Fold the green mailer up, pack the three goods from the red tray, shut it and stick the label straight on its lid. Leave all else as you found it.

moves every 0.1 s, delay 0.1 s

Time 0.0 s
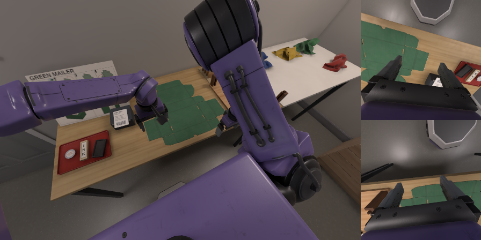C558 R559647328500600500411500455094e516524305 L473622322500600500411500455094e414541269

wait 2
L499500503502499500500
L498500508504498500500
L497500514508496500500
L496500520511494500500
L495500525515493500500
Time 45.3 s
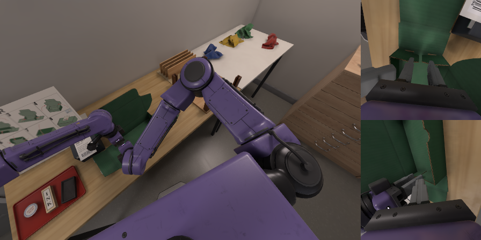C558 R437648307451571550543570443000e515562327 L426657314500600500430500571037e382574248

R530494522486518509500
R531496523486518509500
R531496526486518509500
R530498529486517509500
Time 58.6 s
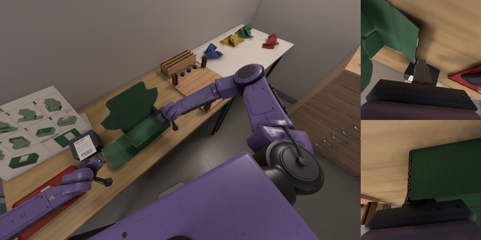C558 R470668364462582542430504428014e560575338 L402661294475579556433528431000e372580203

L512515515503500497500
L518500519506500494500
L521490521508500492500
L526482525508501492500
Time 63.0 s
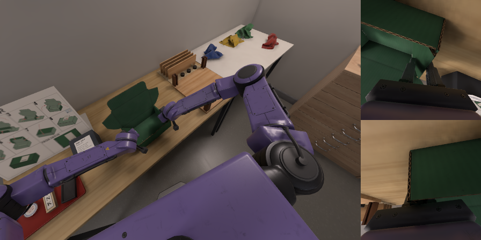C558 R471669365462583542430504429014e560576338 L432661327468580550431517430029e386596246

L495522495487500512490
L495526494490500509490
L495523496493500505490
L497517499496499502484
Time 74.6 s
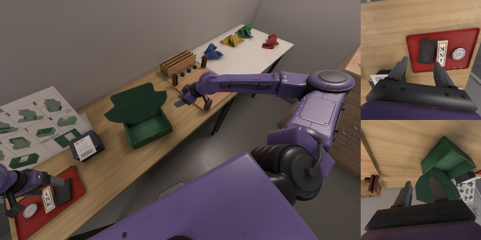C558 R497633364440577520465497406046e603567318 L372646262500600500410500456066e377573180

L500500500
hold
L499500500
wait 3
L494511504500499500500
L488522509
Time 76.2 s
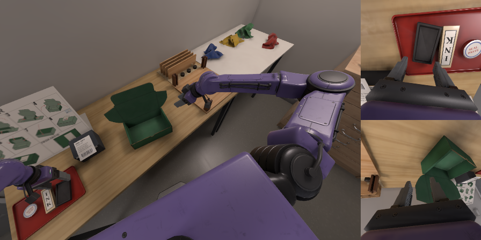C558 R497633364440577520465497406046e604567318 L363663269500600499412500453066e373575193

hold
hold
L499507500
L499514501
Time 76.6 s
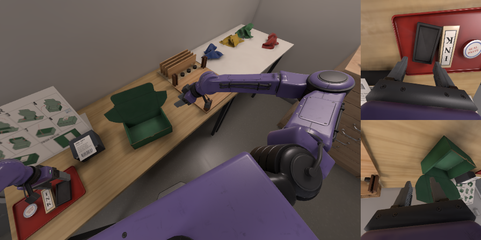C558 R497633364439577520465497406046e603567318 L363663270500600500412500453066e373575193

L500520501
L500520500
L503514494
L506511487
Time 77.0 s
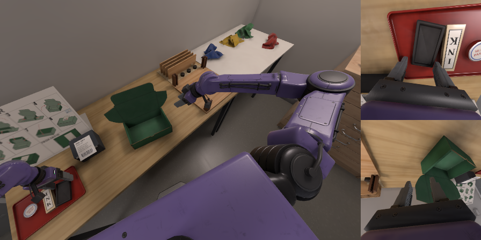C558 R497633364439577520465497406046e603567318 L362668270499600500412499453066e372576196

L509511481
L511511478500500498460
L509511482500499497460
R498499499 L506511487500499497460
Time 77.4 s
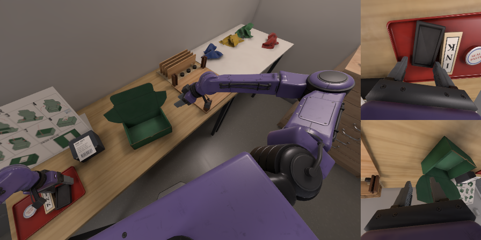C558 R497633364439577520465497406046e603567318 L364668265497600500411497454054e373576192

L503512492500499497460
L498501501500500499503
hold
L497502500
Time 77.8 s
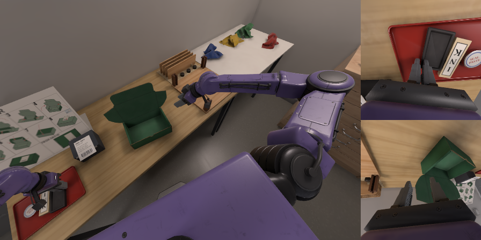C558 R497633364439577520465497406046e602567318 L365668265497600500411498454025e373575191

hold
hold
R501500500 L500499496500499499500
L501497492500498498500
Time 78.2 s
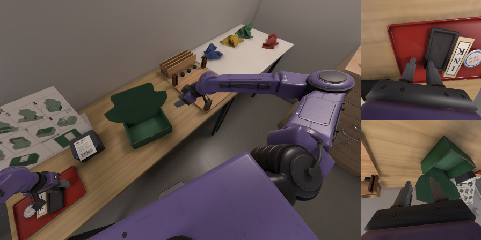C558 R497633364439577520465497406046e603567318 L365668265498600500411498454030e373575191

L503497486500497498500
L506497483
R500500500 L508499481
L508501482
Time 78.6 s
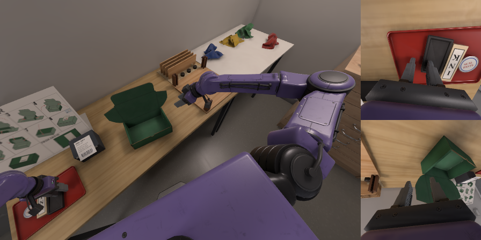C558 R498633364439577520465497406046e604567318 L367667260499600500413499452030e375575187

L505505488
L503508494
L505507502
L508504507
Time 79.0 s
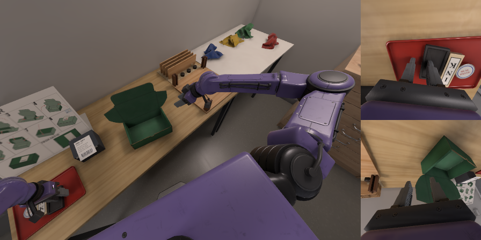C558 R497633364439577520465497406046e603567318 L368669256499600500413499451030e376575183

L511501511
L512500512
L512500512
L511499511
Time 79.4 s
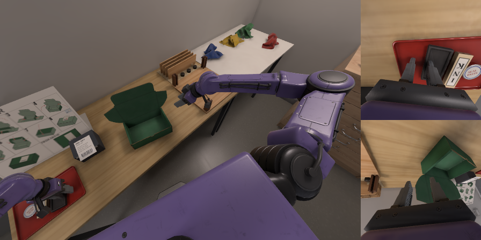C558 R497633364440577520465497406046e603567318 L372670260500600500413499451030e375575186

L506492506
L500486501501500500540
L491487495501500500540
L486492491500500499530
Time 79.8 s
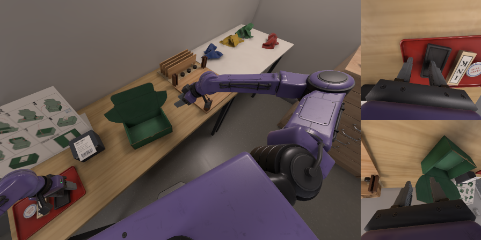C558 R497633364440577520465497406046e603567318 L374667261499600500413500451057e375575187

L481498489
L481499490500500500500
L486500493
hold
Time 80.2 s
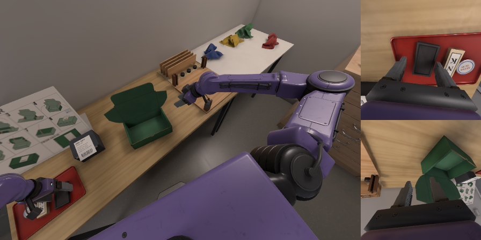C558 R497633364440577520465497406046e604567318 L368665258500600500413500452072e376574183

hold
hold
hold
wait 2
L500501499
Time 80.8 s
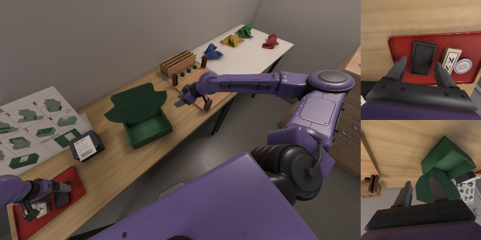C558 R497633364440577520465497406046e603567318 L367665258500600500413500452072e376574182

L500504499
L500506499
L500507500
L501507500
L501507500
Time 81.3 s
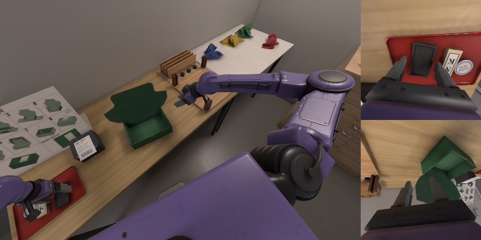C558 R497633364439577520465497406046e603567318 L367667257500600500412500452072e376574183

L501507499500501499500
L500507499
L500507500
L500506500
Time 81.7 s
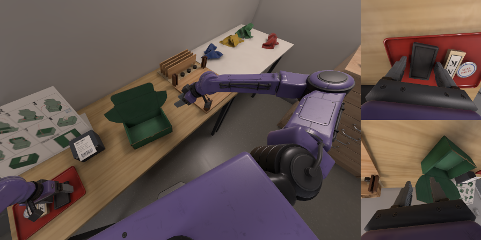C558 R497633364439577520465497406046e603567318 L367670257500600500412500452072e376575184

hold
hold
hold
hold
hold
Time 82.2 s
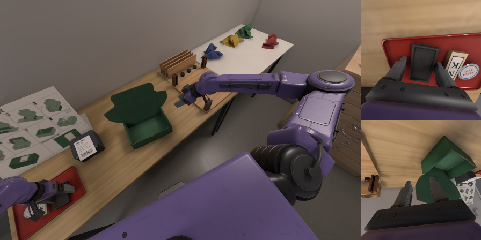C558 R497633364440577520465497406046e603567318 L367671257500600500412501452072e376575185

L500500501
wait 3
L500500500500500500495
hold
L500500500500500500495
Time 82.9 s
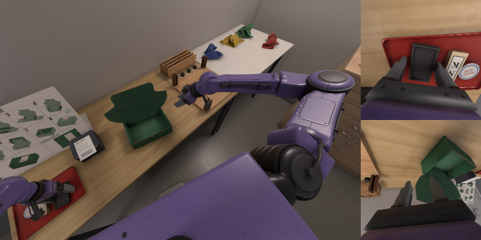C558 R497633364439577520465497406046e603567318 L367671258500600500412501452068e375575185

hold
L500500500500500500495
hold
L500499500500500500495
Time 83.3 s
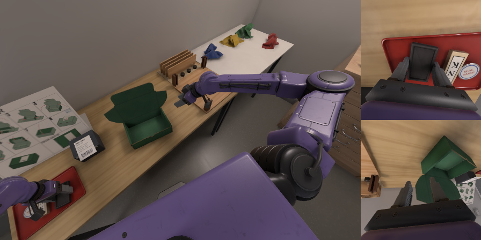C558 R497633364440577520465497406046e603567318 L367671258500600500412501452058e376575185

hold
hold
L500492500
L500483500
L500469500
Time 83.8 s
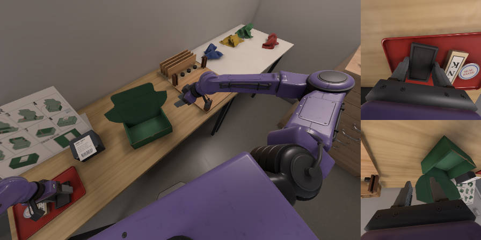C558 R497633364440577520465497406046e603567318 L367671257501600500412501452058e376575185

L500458500
L500452500
L500450500
L500457500499500500500
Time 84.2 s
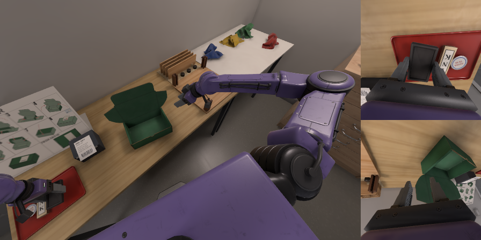C558 R497633364439577520465497406046e603567318 L367658258500600501412501452058e378574180

L500466500
L501480500
hold
hold
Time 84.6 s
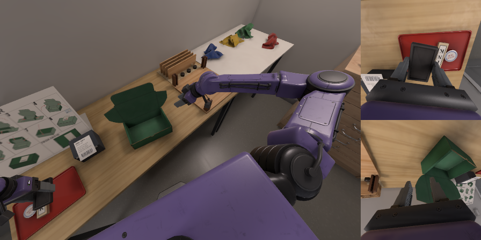C558 R497633364439577520465497406046e603567318 L367646258500600500412500452058e379573177

L500499500
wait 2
L504499504
L510499510
L518500518
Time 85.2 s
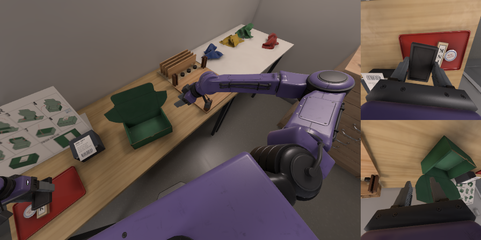C558 R497633364440577520465497406046e603567318 L367645258500600500412500452058e379573177

L526500525
L535499534
L543499541
L547499546e487499551
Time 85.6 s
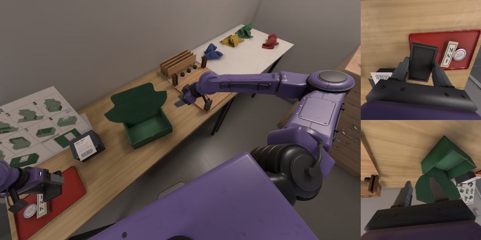C558 R497633364440577520465497406046e603567318 L375645266500600500412500452058e376573184

L549499548e489500554
L549499548e493502559
L549498548e496500560
L549499548e501501562
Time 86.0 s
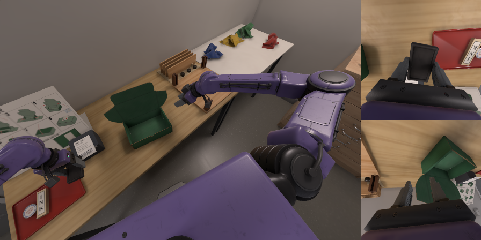C558 R497633364440577520465497406046e604567318 L391645282500600499412500452058e371572203

L549499548
L549499548501500500500
L549499548e516499563
L549498548e521502561
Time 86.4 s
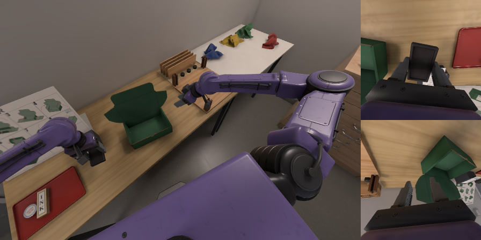C558 R497633364440577520465497406046e603567318 L408645298500600499412500452058e373572225

L549498548e526503560
L549498548e530501557
L549499548e535502555
L549498548e539502552
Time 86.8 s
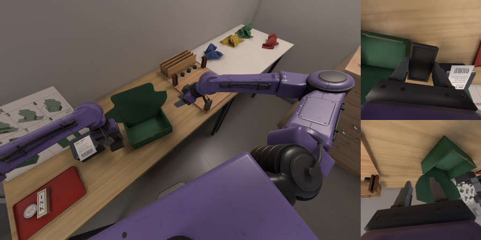C558 R497633364440577520465497406046e603567318 L425645315500600499412499452058e381573246

L549499548e544504550
L548503548e548507546
L546510546e550511540
L536526536e545520531
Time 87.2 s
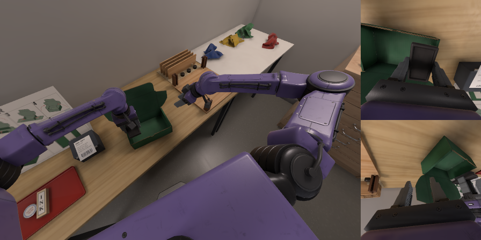C558 R497633364440577520465497406046e603567318 L442645332500600499412499452058e396574264

L524544524e536528520
L511552512e524530510
L503550505e515527503
L499542501e510521501
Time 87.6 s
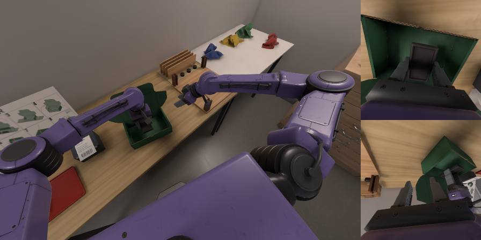C558 R497633364439577520465497406046e603567318 L452658342500600499412499452058e410582273

L498534500501500500510e508518500
L499522500
L499511500
hold
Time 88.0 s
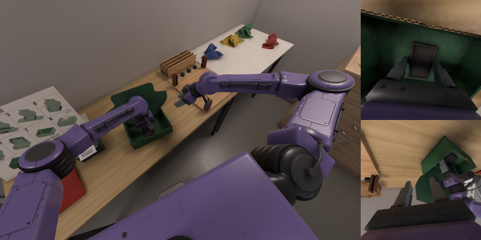C558 R497633364439577520465497406046e603567318 L453670342500600500412500452068e413589273

hold
hold
hold
L499488500
L499475500
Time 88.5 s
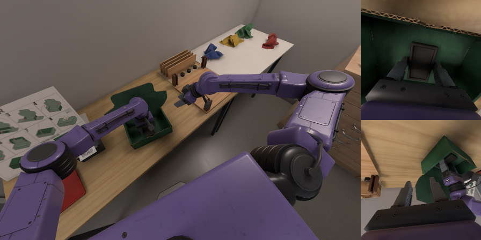C558 R497633364439577520465497406046e603567318 L453671342500600500412500452068e414589273

L499456500e487477498
L499445499e487473499
L497442497e486471498
L493447493499501500497e483472493
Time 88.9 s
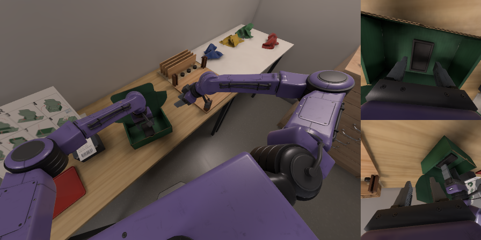C558 R497633364439577520465497406046e603567318 L452659342500600500412500452068e410583273

L486464487499505500500e479481489
L478481480499510500500e474489484
L466495470499515500500e464496474
L458499462500518500500e456499463
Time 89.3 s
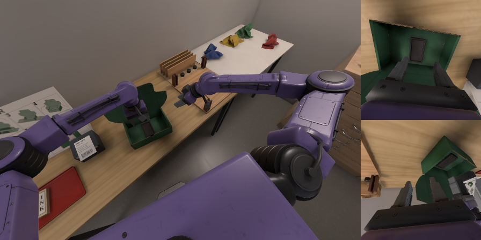C558 R497633364439577520465497406046e603567318 L448645339500600500410500457065e403575270

L451500456500520500500e454502456
L450501453499520500500e457503452
R500500499 L448501453499521500500e460503447
L449502453499521500500e465503445
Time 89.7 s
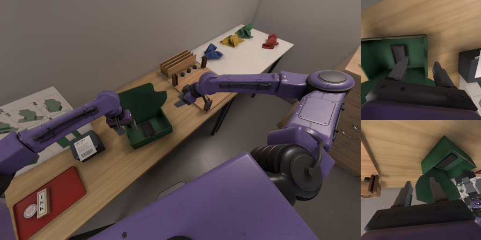C558 R497633364439577520465497406046e603567318 L433645325500600501402500478065e387575255

L449502453499521500500e469502442
L449502453499521500500e474502440
L448501453499521500500e479502439
L448501453499521501500
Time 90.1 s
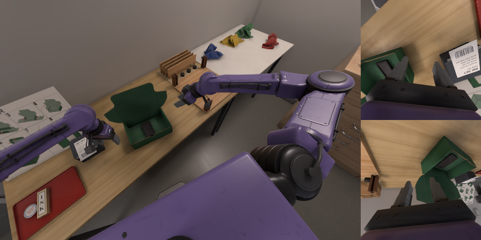C558 R497633364439577520465497406046e603567318 L416645309501600501400501503065e376576235

L448501453499521501500
L448502453499521501500
L448501453499521500500
L448501453499521500500
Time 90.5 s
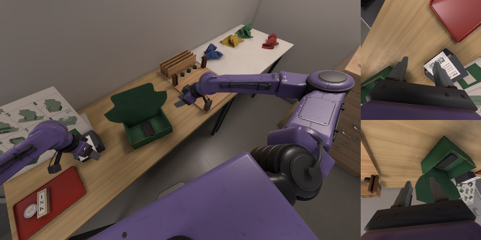C558 R497633364439577520465497406046e603567318 L398645293500600501404500528065e371576214

L449501453499521500500
L449501453499521500500
L449501453499521500500
L449501453500521500500
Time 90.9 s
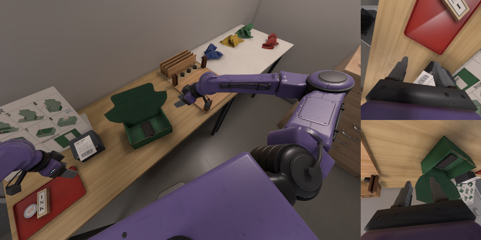C558 R497633364439577520465497406046e603567318 L380646277501600500414500551065e373574195

L449501453500521501500
L449501454500521501500
L450501455499521501500
L453502457499520500500
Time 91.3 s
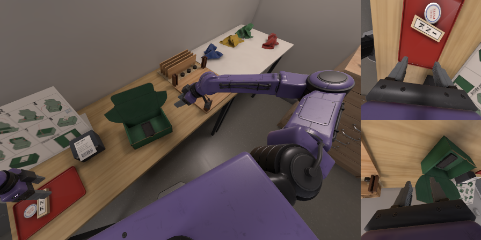C558 R497633364439577520465497406046e603567318 L362646260500600501430500571065e377572180

L462504464499519500500
L470508472500516500500
L477521479500511501500
L481534483
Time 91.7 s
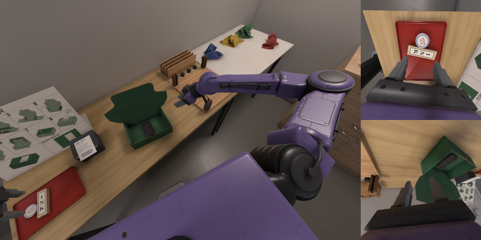C558 R497633364439577520465497406046e603567318 L348647247501600500448501585065e381572173

L488541488
L494539494
L498526498
L500513500
